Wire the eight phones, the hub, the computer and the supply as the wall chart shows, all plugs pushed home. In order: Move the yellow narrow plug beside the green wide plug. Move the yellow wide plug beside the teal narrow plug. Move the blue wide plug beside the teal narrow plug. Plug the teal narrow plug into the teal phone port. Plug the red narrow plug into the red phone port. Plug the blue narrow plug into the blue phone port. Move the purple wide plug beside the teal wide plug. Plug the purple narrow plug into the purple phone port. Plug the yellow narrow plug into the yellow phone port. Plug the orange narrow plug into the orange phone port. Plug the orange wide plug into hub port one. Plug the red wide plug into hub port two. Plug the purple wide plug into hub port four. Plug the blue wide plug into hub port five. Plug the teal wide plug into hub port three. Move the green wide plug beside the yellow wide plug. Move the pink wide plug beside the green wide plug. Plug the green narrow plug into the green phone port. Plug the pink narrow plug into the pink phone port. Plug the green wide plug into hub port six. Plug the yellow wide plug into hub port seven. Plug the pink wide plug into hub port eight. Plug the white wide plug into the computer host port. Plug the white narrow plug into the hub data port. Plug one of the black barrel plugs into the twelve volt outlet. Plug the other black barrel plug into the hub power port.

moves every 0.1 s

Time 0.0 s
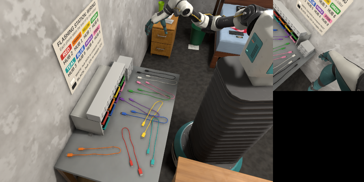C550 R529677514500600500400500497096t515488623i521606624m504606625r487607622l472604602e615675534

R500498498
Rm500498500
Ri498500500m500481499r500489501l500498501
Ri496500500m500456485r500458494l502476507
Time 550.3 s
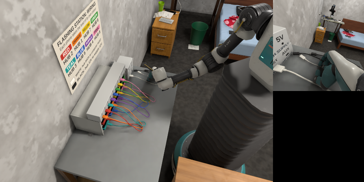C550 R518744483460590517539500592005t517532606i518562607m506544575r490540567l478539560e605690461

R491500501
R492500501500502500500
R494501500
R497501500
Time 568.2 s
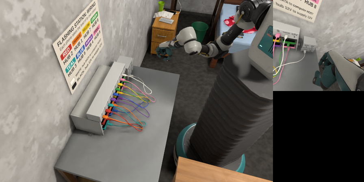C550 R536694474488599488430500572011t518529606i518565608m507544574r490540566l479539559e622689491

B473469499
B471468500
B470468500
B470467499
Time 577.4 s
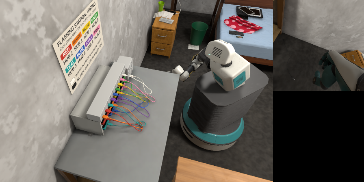C550 R566830552516599502425511565011t518529606i518565608m507544574r490540566l479539559e637792588

B477458557
B477457558
B478459557
B479461554
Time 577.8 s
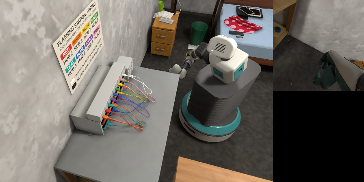C550 R559830553516599505415511551011t518529606i518565608m507544574r490540566l479539559e623793600

B481466547
B484473538
B489480528
B494489516
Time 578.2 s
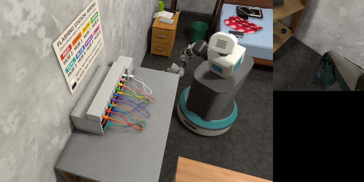C550 R555830552515599507410511542011t518529606i518565608m507544574r490540566l479539559e612793607

B496495507
B493494510
B487488521
B480481532
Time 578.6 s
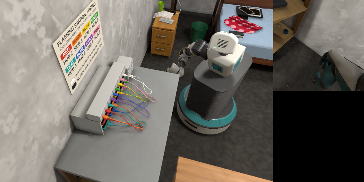C550 R554829552515599508408511537011t518529606i518565608m507544574r490540566l479539559e609793609

B473474542
B468469550
B465466556
B465465558
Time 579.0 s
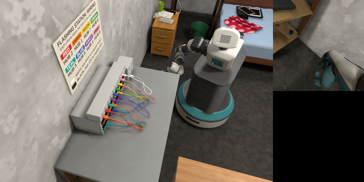C550 R554830553514599509404511525011t518529606i518565608m507544574r490540566l479539559e599792618

B465465557
B466466555
B469469550
B473474543
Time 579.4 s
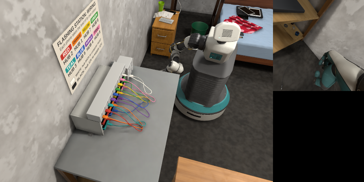C550 R552830554512599511401511507011t518529606i518565608m507544574r490540566l479539559e587793625

B479481533
B487487521
B495494509
hold
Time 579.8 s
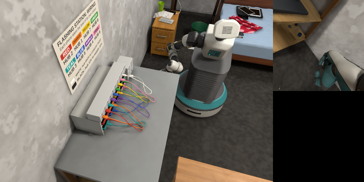C550 R552830554511599512401511500011t518529606i518565608m507544574r490540566l479539559e582793627

hold
hold
hold
hold
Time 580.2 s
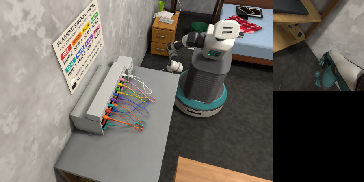C550 R552830554511599512401511500011t518529606i518565608m507544574r490540566l479539559e582793627

hold
Rt493498508i503494502m499497503
Rm499501506
Rt494497507i502494502m499501507
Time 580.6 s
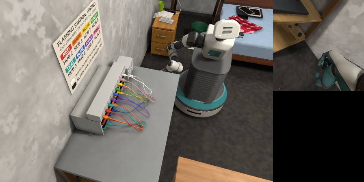C550 R552830554511599512401511500010t512527614i520560610m506543578r490540566l479539559e582793627

Rt497497505i501493501m500501506
Rt498497504i501493501m500499505
Rt499497504i501493501m500499504
Rt499497503i500493500m500499504
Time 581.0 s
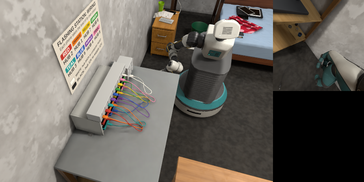C550 R552830554511599512401511500010t509522619i522551612m506542585r490540566l479539559e582793627

Rt499497502i499493500m500499504
Rt499497502i499493500m500499504
Rt499497502i499493500m500499504
Ri499493499m500499504
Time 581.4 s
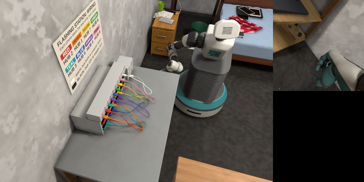C550 R552830554511599512401511500008t508519622i520542612m506541591r490540566l479539559e582793627

Rt499497502i499495500m500500504
R501499500500499500500t500496502i500498502m500500505
R503504500499495500500i500501503m500500505
R506511499498489500500t500499500i501502503m500500504
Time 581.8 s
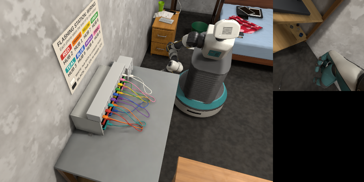C550 R552831554510599512401511495011t508515624i520540614m506541597r490540566l479539559e582792628

R509519499498482500500i501503504m500500504
R511525498497476500500i500503504m500500504
R513529498496473500500i500504503m500501505
R514530498496472499500i500504503m500501505
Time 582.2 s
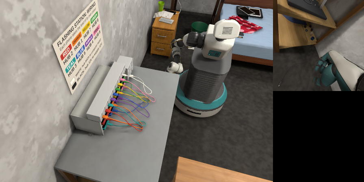C550 R557843553507599512409511461013t507515624i521544619m506541603r490540566l479539559e592789635

R514530498496472499500i500504503m500501505
R513530497495472498500i500503503m499501504
R513530497496472498500i500503502m499501504
R513530497496472498500m500502504
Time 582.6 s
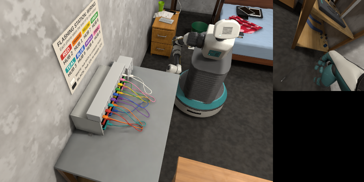C550 R562856551505599509432510427016t507515623i521549622m505543609r490540566l479539559e595784640

R513530498496472497500m500502504
R513530498497472496500m500502504
R513530497498471497500m500502504
R513530497498472497500m500502504
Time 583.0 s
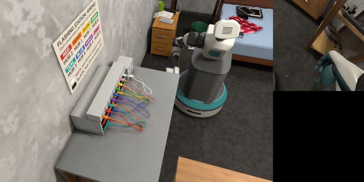C550 R567869550506599509468510406018t507515623i521550622m505546615r490540566l479539559e595786639

R513533497498472496500m500502504
R514535498499473496500m499502504
R514537499500475498500m499502504
R515538500500477499500m500502504
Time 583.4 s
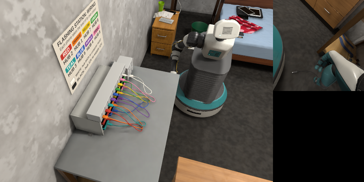C550 R573885550506599510505510401019t507515623i521550622m504549620r490540566l479539559e595793633

R514538500500481499500m500502502
R513537501500483500500
R513536502500485501500
R512535502501487501500
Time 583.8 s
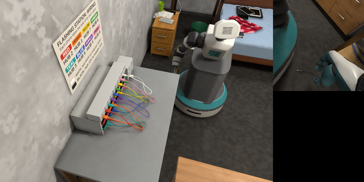C550 R578899550503599512526510404020t507515623i521550622m504550622r490540566l479539559e599801623

R512535502501489502500
R512535503500489502500
R512534503500489502500
R511534502500488502500
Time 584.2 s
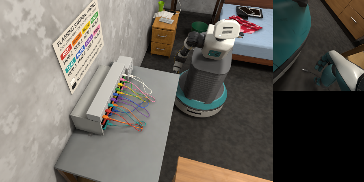C550 R583917552498599513543512410020t507515623i521550622m504550622r490540566l479539559e602808612

R511534502500489502500
R511531503500490502500
R508524502501492502500
R506516501500494501500
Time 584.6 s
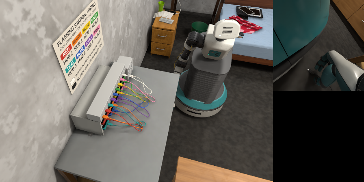C550 R586929552494599513553514417020t507515623i521550622m504550622r490540566l479539559e603812600

R503508501
hold
hold
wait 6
R499498500
